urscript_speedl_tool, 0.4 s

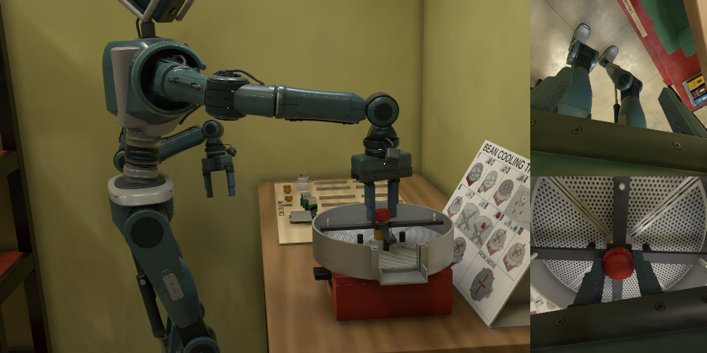R 216 369 1148, 0 100 0, -96 0 -29, 36. L -171 512 1877, 7 97 -23, 66 -22 -72, 110. Base. Camera 549, -1 24 97, 100 5 0

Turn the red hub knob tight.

speedl(in_tool([0.000, 0.001, 0.000, -0.01, 0.00, 2.11]), a=5) # right
rq_move(195) # right
speedl(in_tool([0.000, 0.000, 0.000, 0.00, 0.00, 0.00]), a=5) # left
rq_move(0) # left
set_base([0.000, 0.000, 0.000])
